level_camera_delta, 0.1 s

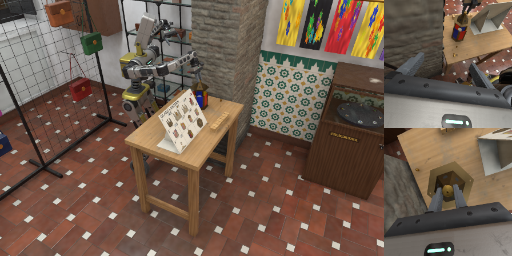R 53 980 1981, 27 95 -18, -57 0 -82, 26. L -159 817 2409, 49 63 -60, -82 9 -57, 110. Base. Camera 1223, 0 59 81, 100 1 0

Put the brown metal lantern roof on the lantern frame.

R500519500500501500474 L500500500 B500500500
